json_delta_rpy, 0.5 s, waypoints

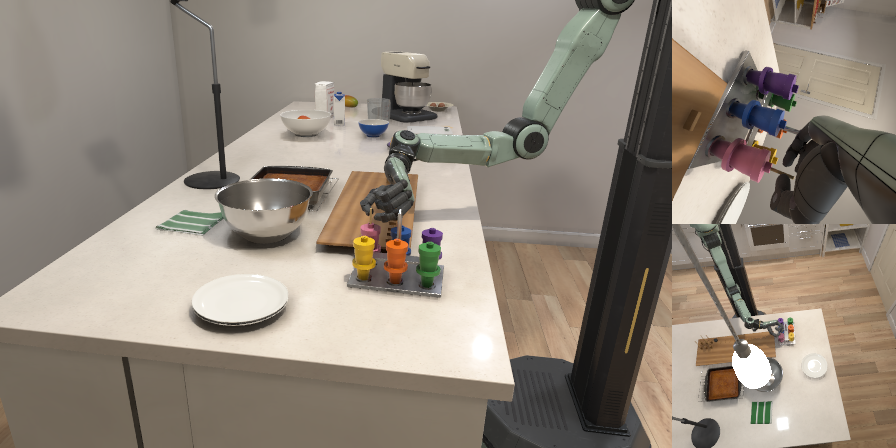R 618 411 138, 66 63 -40, -69 72 1, 4, tips 22 39 129, 24 74 130, 8 52 89, -14 48 79. Base. Camera 496 1556 588, 16 -91 -38, -98 -17 0

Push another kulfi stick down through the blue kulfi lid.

{"arm": {"position": {"x": -2.9, "y": -41.1, "z": 30.0}, "thumb": {"thumb_x": 0.1, "thumb_y": -0.7, "thumb_z": 0.0}, "index": {"index_x": 0.0, "index_y": 0.0, "index_z": -0.1}, "middle": {"middle_x": 0.0, "middle_y": 0.4, "middle_z": -0.2}, "ring": {"ring_x": 0.0, "ring_y": 0.0, "ring_z": 0.1}}}
